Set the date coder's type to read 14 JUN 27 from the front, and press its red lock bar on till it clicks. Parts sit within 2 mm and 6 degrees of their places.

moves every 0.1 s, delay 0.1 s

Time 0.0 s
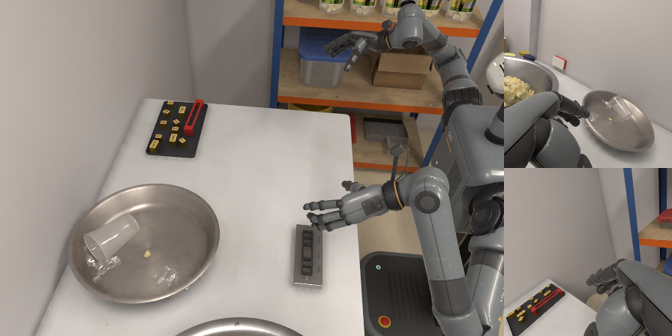C547 R572692548427562469462501592096t517487622i529606624m506607625r482607621e678715579 L547695407452562562576494565096t517513622i529394624m506393625r482393621e616726335

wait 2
R500497500 L500497500
R500490500e500491500 L500490500e500490500
R500482500e501482500 L500482500e501482500
R501476500e500476500 L501476500e500476500
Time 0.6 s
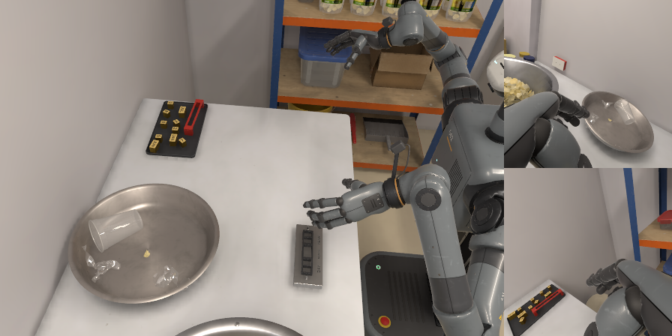C547 R572688548427562469462501592096t517487622i529606624m506607625r482607621e678710579 L547691407452562562576494565096t517513622i529394624m506393625r482393621e616721335

R501473500e498475501 L501473500e497474500
R500476500e498478501 L500476500e498477500
R499480500e500480500 L499480500e500480500
R500481500e501480500 L500481500e501481500
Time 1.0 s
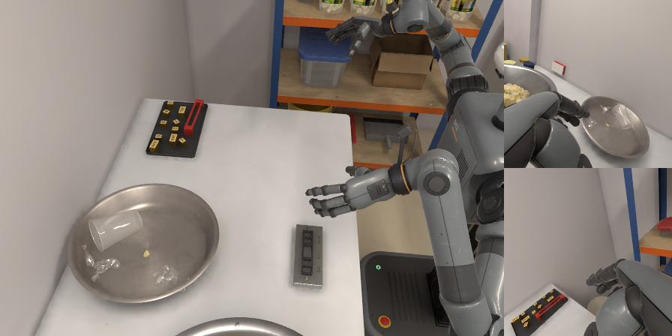C547 R572678548428562469462501592096t517487622i529606624m506607625r482607621e677701579 L547681407452562562576494565096t517513622i529394624m506393625r482393621e616711335

R500482500e501481500 L500482500e501482500
R500487500e502486499 L500488500e503487500
R500495500
hold
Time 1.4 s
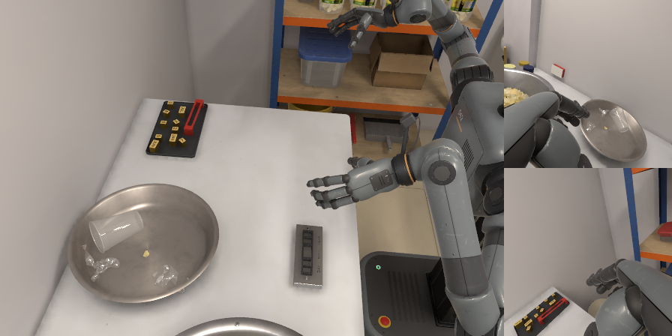C547 R572672548427562469462501592096t517487622i529606624m506607625r482607621e678695579 L547675407452562562576494565096t517513622i529394624m506393625r482393621e617706335

hold
hold
hold
L501499500
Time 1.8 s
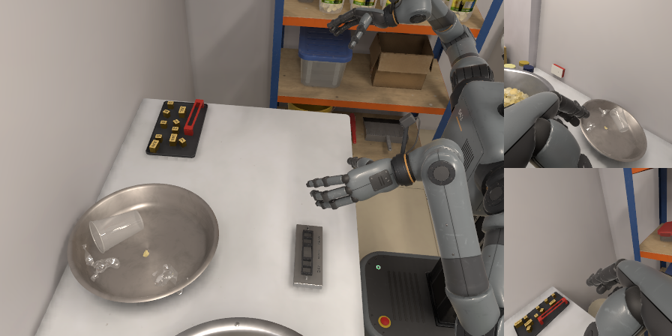C547 R572672548427562469462501592096t517487622i529606624m506607625r482607621e678695579 L547676407452562562576494565096t517513622i529394624m506393625r482393621e616706335

B500500494
B500500481
B500500465
R501500502 L500500502 B500500450
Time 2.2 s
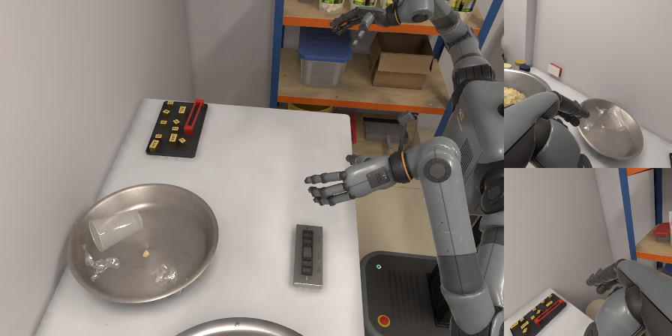C547 R577672553426562473467501594096t517487622i529606624m506607625r482607621e684695578 L545676413455562564579494561096t517513622i529394623m506393625r482393621e611706338

B500500439
L500499502 B500500431
R501500500 B500500428
R501500500 B500500428
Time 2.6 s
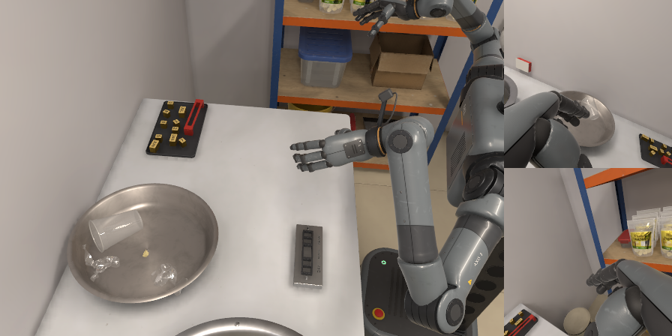C547 R595672568423562486483501599096t517487622i529606623m506607625r482607621e702695575 L540675436467562571588494547096t517513622i529394623m506393625r482393621e595706348

B500500431
B500500437
B500500447
B500500460
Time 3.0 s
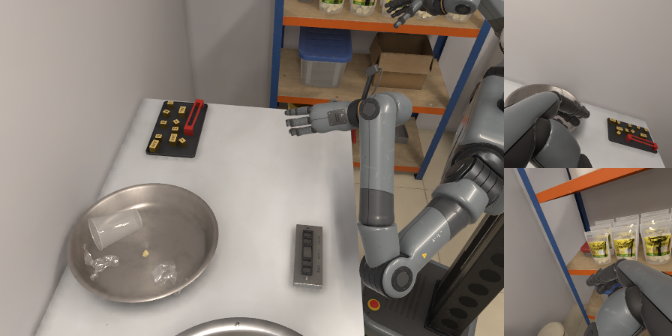C547 R620673581421562501503501600096t517487622i529606623m506607625r482607621e727695567 L540675463481562576596494528096t517513622i529394623m506393625r482393621e575705366

R499499499 B500500475
L499500498 B501500490
R498500499 L499500497 B507500499
R498500499 B518500502
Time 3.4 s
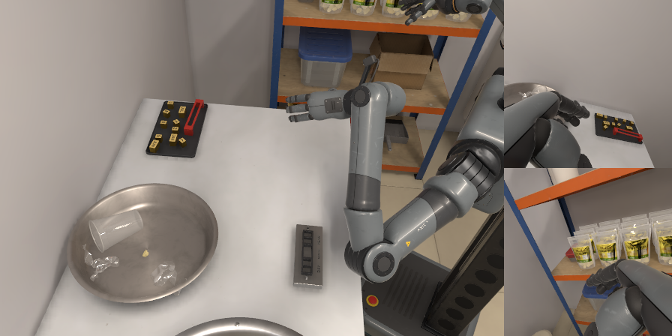C547 R629672584421562507510501600096t517487622i529606623m506607625r482607621e737695562 L541675471486562577597495522096t517513622i529394623m506393625r482393621e568705375

B531500501
L496502504 B542500500
B551500500
B558500500
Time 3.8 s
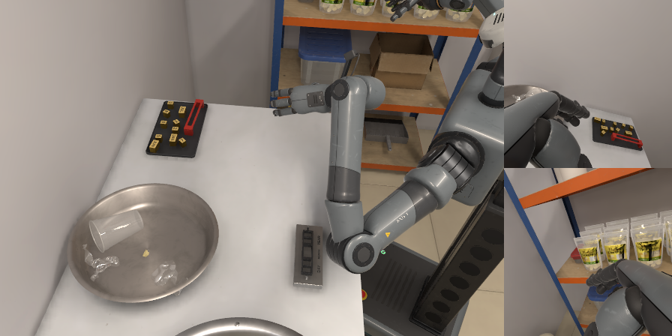C547 R613672594421562507509501600096t517487622i529606623m506607625r482607621e721695572 L526675481486562577597494522096t517513622i529394623m506393625r482393621e554706384

B562500500
B564500500
B562500500
B557500500
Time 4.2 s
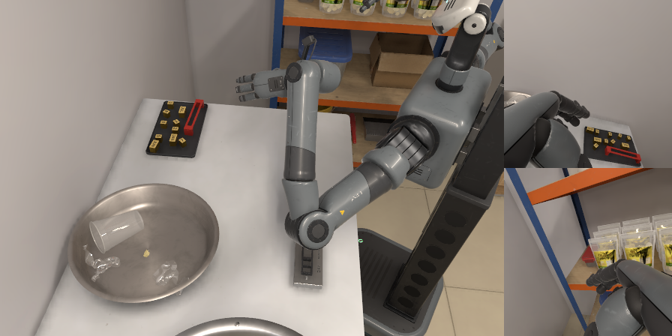C547 R590673609422562506509501600096t517487622i529606623m506607625r482607621e698695586 L502676496486562577597494522096t517513622i529394623m506393625r482393621e531706399

B549500500
B539500500
B528500500
B515500500
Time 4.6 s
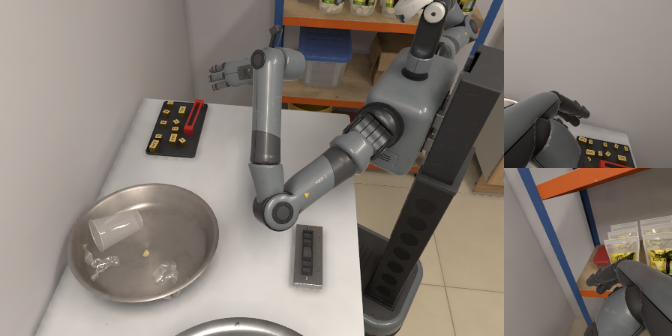C547 R575673619422562506509502600096t517487622i529606623m506607625r482607621e684695596 L487676505486562577597494522096t517513622i529394623m506393625r482393621e516706409

B504500502
B500500508
B499500518
B500500530
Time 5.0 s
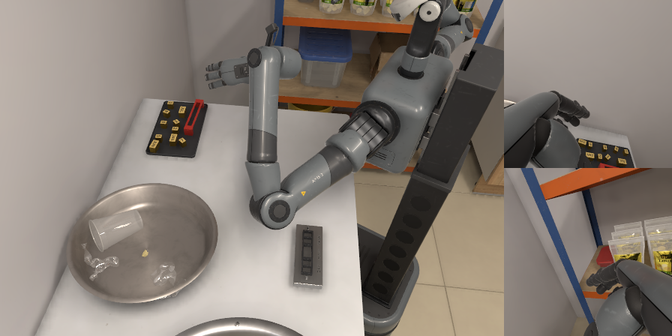C547 R573672618421561505507501600096t517487622i529606623m506607625r482607621e680695598 L487675503484562577597495524096t517513622i529394623m506393625r482393621e517706407

R497501500 L497501499 B500500540
R497500499 B500500548
B500500554
B500500561
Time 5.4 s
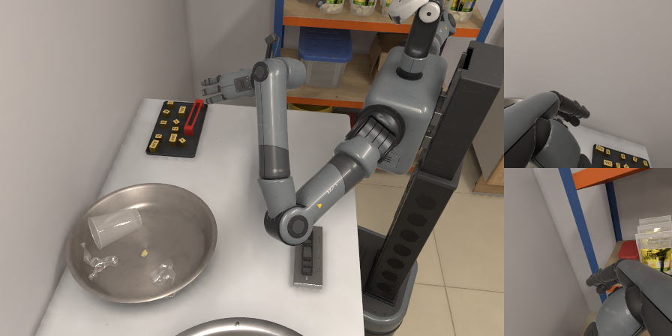C547 R554672610421562494493501600096t517487622i529606623m506607625r482607621e664695606 L485675484474562574593494537096t517513622i529394623m506393625r482393621e529706394

R500500500 B500500567
L500501500 B500500573
B500500577
B500500580
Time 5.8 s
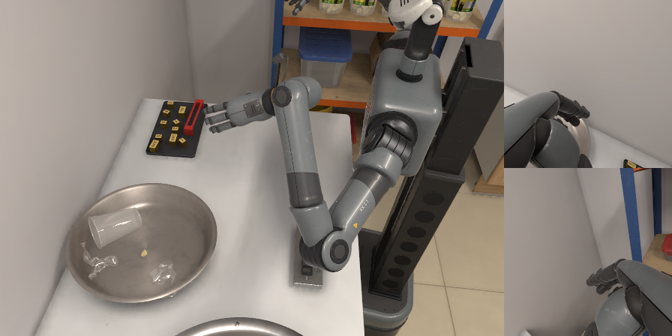C547 R529672593425562477472501596096t517487622i529606623m506607625r482607621e638694613 L489676456459562567583494556096t517513622i529394623m506393625r482393621e551706377

L501499499 B500500582
R500500500 B500500582
B500500582
B500500579
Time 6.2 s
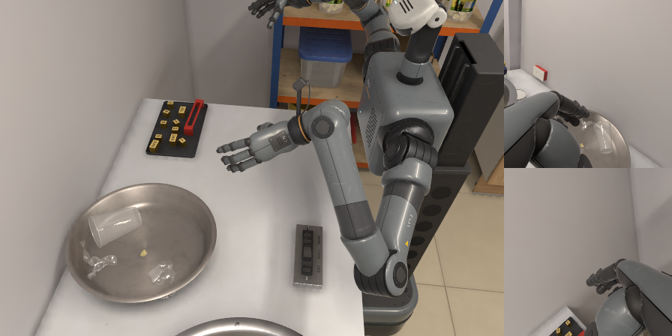C547 R506672568432562460450501586096t517487622i529606623m506607625r482607621e607694613 L501675425444562555567494574096t517513622i529394623m506393625r482393621e579706364

B500500576
B500500572
B500500567
B500500560
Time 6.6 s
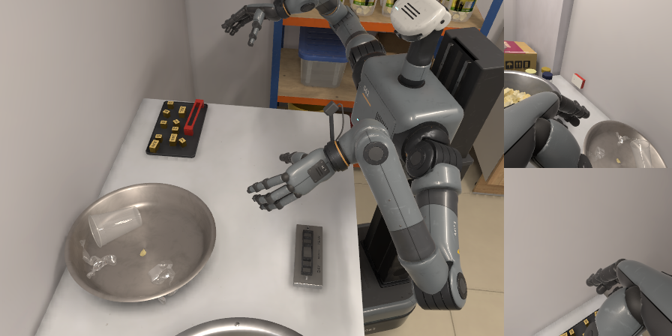C547 R491672542443562446432501574096t517487622i529606623m506607625r482607621e579694608 L517675401433562541549494587096t517513622i529394623m506393625r482393621e607706358

B500500552
R501500501 B500500544
L499500501 B500500535
B500500526
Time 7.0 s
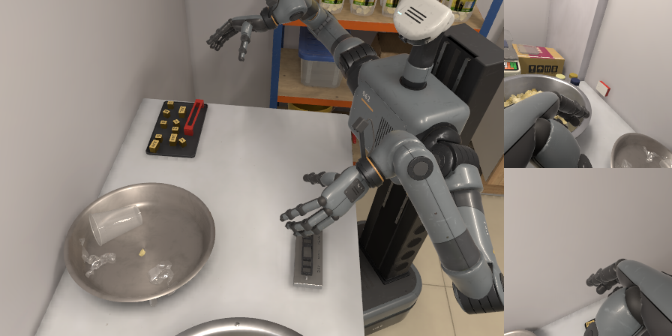C547 R485672525450562439423501564096t517487622i529606623m506607625r482607621e566694603 L528675389429562533537494593096t517513622i529394623m506393625r482393621e622706358

R500500501 B500500517
R500500502 L499500501
hold
hold
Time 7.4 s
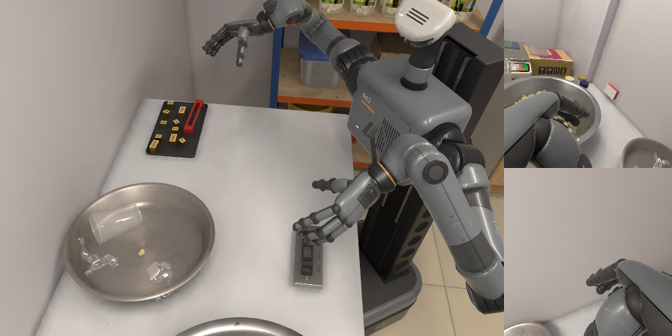C547 R483672520453562437421501561096t517487622i529606623m506607625r482607621e560695599 L532676385427562529533494594096t517513622i529394623m506393625r482393621e629706358

hold
hold
hold
hold
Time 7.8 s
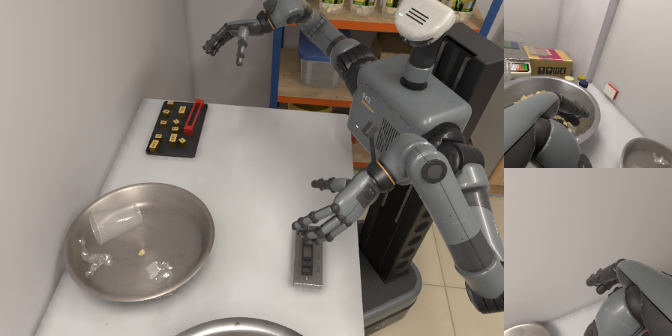C547 R483672520453562437421501561096t517487622i529606623m506607625r482607621e560695600 L532676385428562530534494594096t517513622i529394623m506393625r482393621e628706358

hold
hold
hold
hold
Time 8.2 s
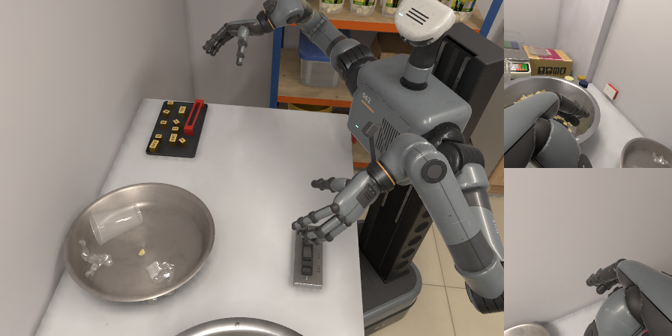C547 R483672520452562437421501561096t517487622i529606623m506607625r482607621e560695600 L532675385428562530534494594096t517513622i529394623m506393625r482393621e628706358

hold
hold
hold
hold
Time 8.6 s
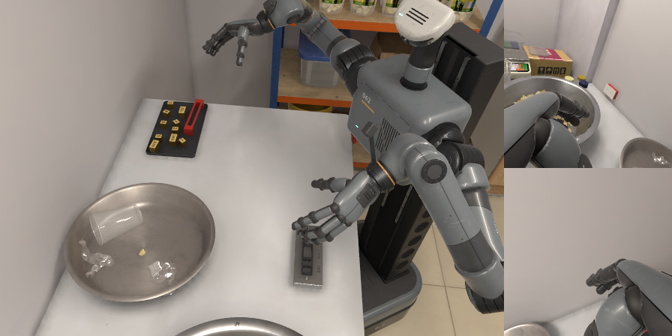C547 R483672520452562437421501561096t517487622i529606623m506607625r482607621e560695600 L532675385428562530534494594096t517513622i529394623m506393625r482393621e628706358

hold
hold
hold
hold
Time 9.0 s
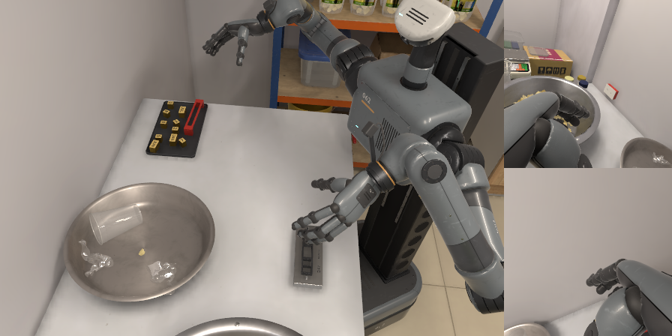C547 R483672520453562437421501561096t517487622i529606623m506607625r482607621e560695600 L532675385428562530534494594096t517513622i529394623m506393625r482393621e628706358

hold
hold
hold
hold
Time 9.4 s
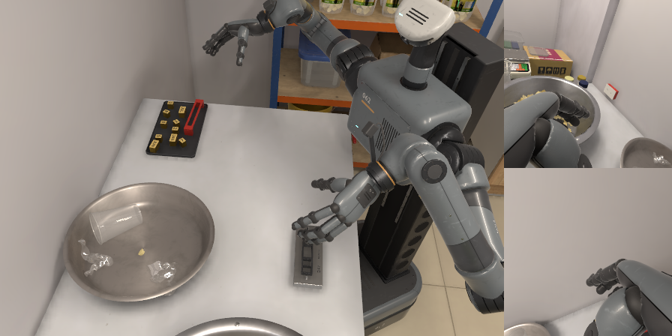C547 R483672520453562437421501561096t517487622i529606623m506607625r482607621e560695600 L532675385428562530534494594096t517513622i529394623m506393625r482393621e628706358

hold
hold
hold
hold
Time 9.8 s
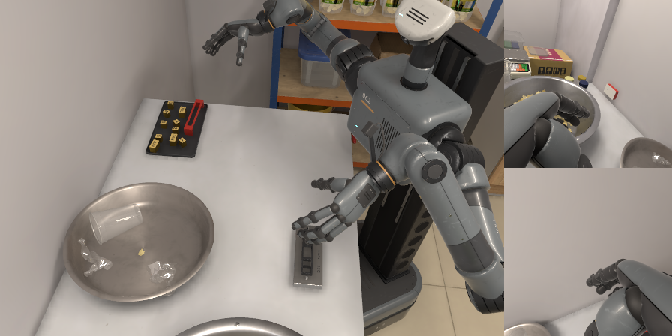C547 R483672520453562437421501561096t517487622i529606623m506607625r482607621e560695600 L532675385428562530534494594096t517513622i529394623m506393625r482393621e628706358

hold
hold
hold
hold
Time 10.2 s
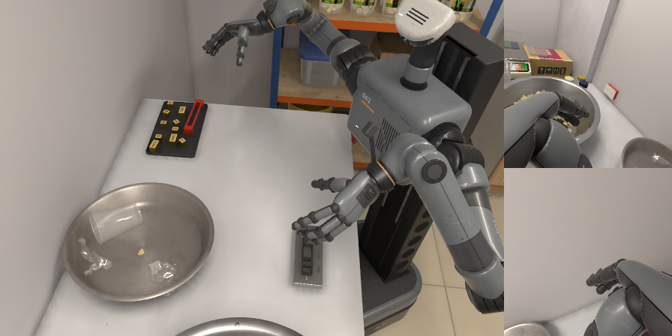C547 R483672520453562437421501561096t517487622i529606623m506607625r482607621e560695600 L532675385428562530534494594096t517513622i529394623m506393625r482393621e628706358

hold
hold
hold
hold
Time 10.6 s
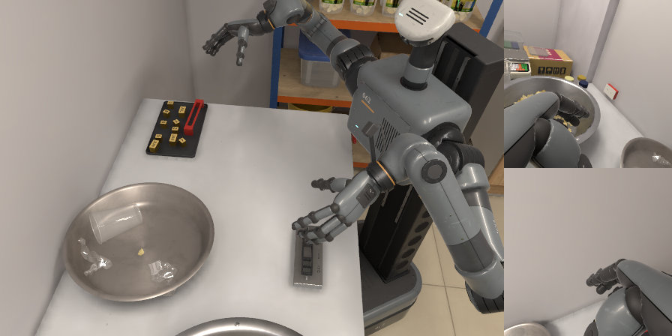C547 R483672520453562437421501561096t517487622i529606623m506607625r482607621e560695600 L532675385428562530534494594096t517513622i529394623m506393625r482393621e628706358

hold
hold
hold
hold
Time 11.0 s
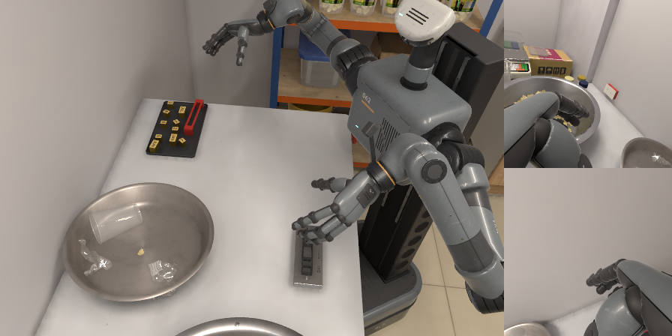C547 R483672520453562437421501561096t517487622i529606623m506607625r482607621e560695600 L532675385428562530534494594096t517513622i529394623m506393625r482393621e628706358

Rm500499500
Rm500485500r501492501
Rm500453486r503463497
Ri500499500m500445466r505438472
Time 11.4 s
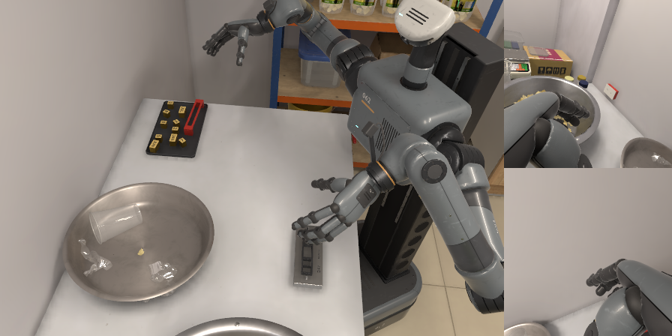C547 R483672520453562437421501561096t517487622i529606623m506598625r482602622e560695600 L532675385428562530534494594096t517513622i529394623m506393625r482393621e628706358

Rm500457454r504445451
Rm500481464r502471455
Rr500493474
Rm500498494
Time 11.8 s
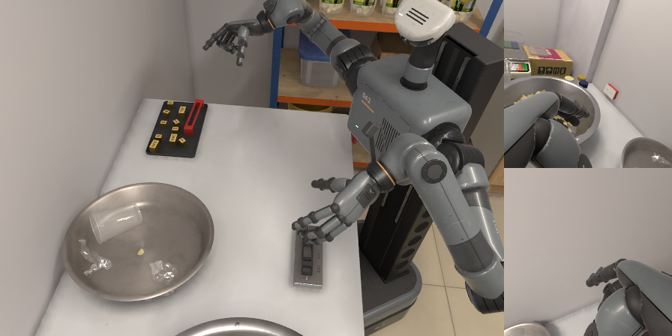C547 R483672520453562437421501561071t517487622i529605624m506545577r487540573e560695600 L532675385428562530534494594096t517513622i529394623m506393625r482393621e628706358

Rr500500494
Rt500503501i499492502r500501496
R499500501t500508502i499487502
R497500502t500511502i499485501
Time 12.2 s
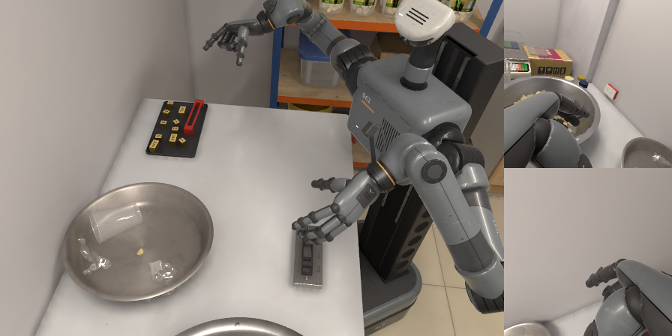C547 R483672520453562437421501561065t517490623i528598625m506544575r487540567e560695600 L532675385428562530534494594096t517513622i529394623m506393625r482393621e628706358

Rt500510501i499489500
R499500501t500511500i499490500
Rt500510500i499489500
Rt500510500i499489500
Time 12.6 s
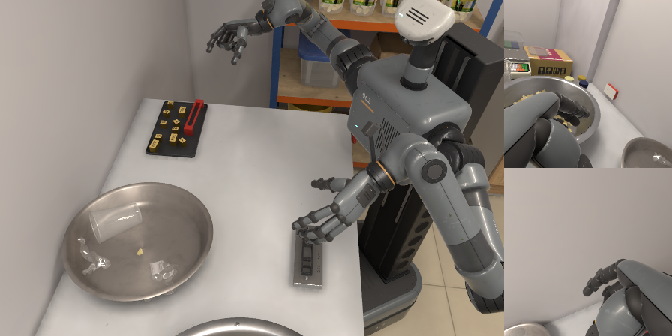C547 R483672521453562437421501561043t517504624i527583625m506544575r487540567e560695600 L532676385428562530534494594096t517513622i529394623m506393625r482393621e628706358

Rt500510500i499489500
Rt500509500i500495500
R499501499t500508500i500494500
R498502497499499499500t500508500i500496500
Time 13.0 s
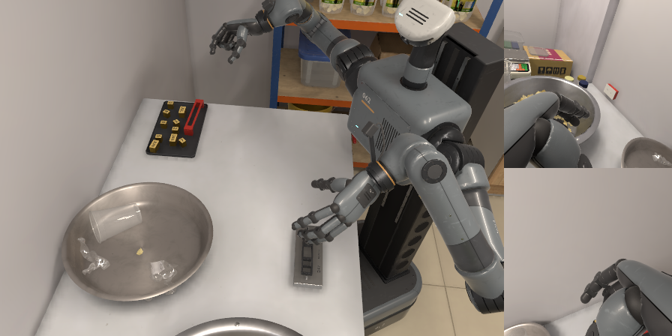C547 R483672521453562437421501561029t517514624i526574625m506544575r487540567e560695600 L532675385428562530534494594096t517513622i529394623m506393625r482393621e628706358

R496503495t500508500e495500498
R495505494499499498500t500508498i499489497m500500499r500500499e493502498
R493507492498498497500t500501500i500499500m500500499r500500499e492501497
R492508490498497497500t500501500m500501500r500499500e491502497
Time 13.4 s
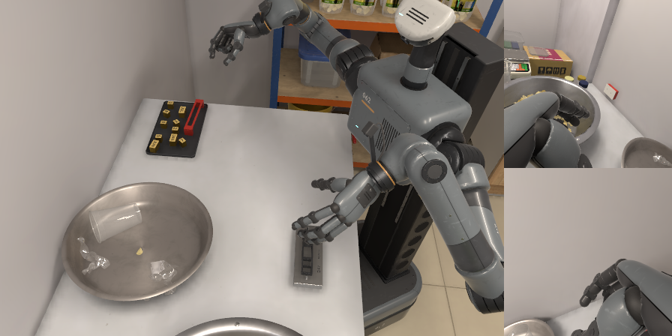C547 R480675518456562435420505559015t517523623i525565624m506544574r487540566e557695599 L532675385428562530534494594096t517513622i529394623m506393625r482393621e628706358

R491509488498497497500m500500501r500500501e489502496
R489511486498497496500i500502500e487500495
R488513484498497495500e486499495
R488515483498497495500e486498494
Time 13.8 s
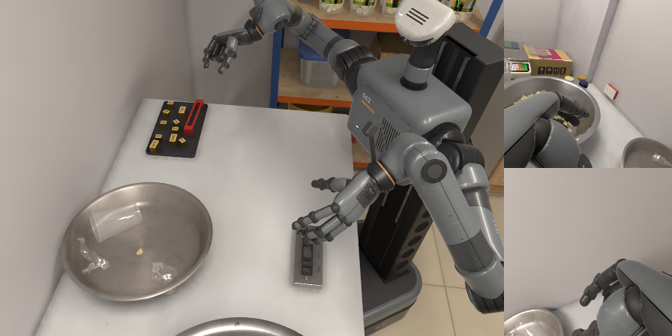C547 R476679512463562431418512555018t517523624i526569625m506544575r487540567e552695597 L532675385427562529533494594096t517513622i529394623m506393625r482393621e628706358

R487517482499497495500e485500494
R486519482499497495500e485498493
R486520481499497494500e483497491
R486522481500498494500e483495491
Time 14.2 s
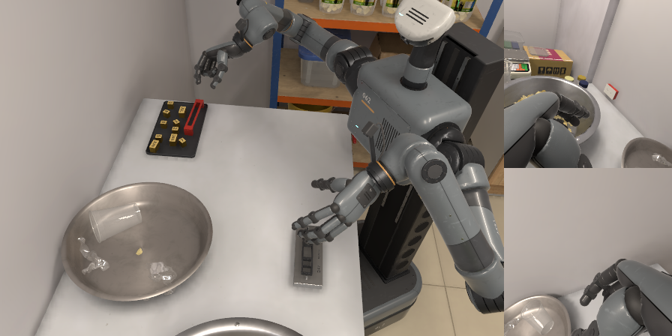C547 R470688504471564429417520551018t517523624i526569625m506544575r487540567e545694593 L532675385428562529533494594096t517513622i529394623m506393625r482393621e628706358

R485523482500498494500e483495490
R485525483501498494500e484495491
R485526485502499494500e485494492
R484527488502500495500e486492491
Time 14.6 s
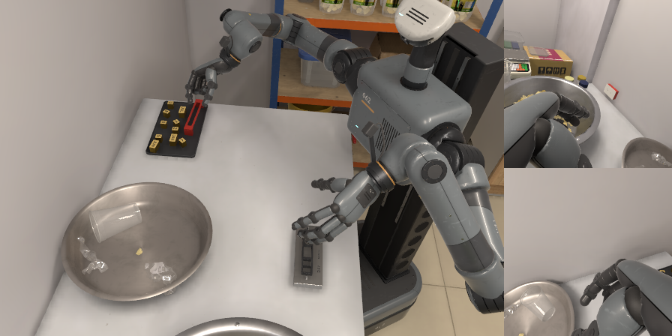C547 R464698496480568430417527550018t517523624i526569625m506544575r487540567e538691589 L532676385427562529533494594096t517513622i529394623m506393625r482393621e628706358

R483529491503501495500e487490492
R483530494504502495500e487487491
R483529498504503496500e488486492
R482529503505503496500e491487493 Le501500500
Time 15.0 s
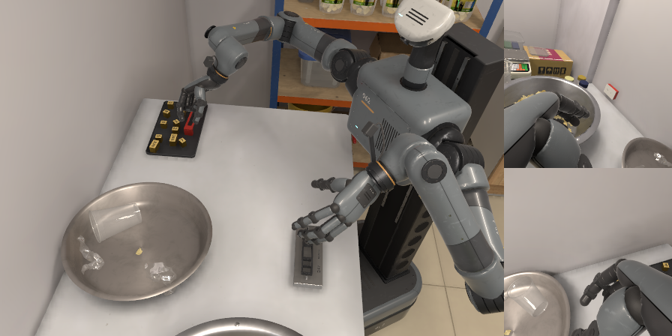C547 R457711493483573434421530553018t517523624i526569625m506544575r487540567e532686585 L532675385427562529533494594096t517513622i529394623m506393625r482393621e628706358

R482529508505504496500e492488493
R481527513506505497500e493485493
R481527518506506498500e494485494
R481525523506507498500e496485495
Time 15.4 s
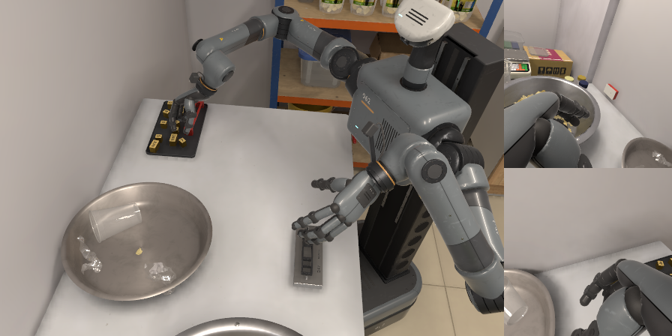C547 R448724498482579441427529561018t517523624i526569625m506544575r487540567e529681583 L532676385428562530533494594096t517513622i529394623m506393625r482393621e628706358

R483523526506507498500e497486496
R483521530506507499500e498489497
R483519534506508499500e499486497
R485517536506508500500e500488498
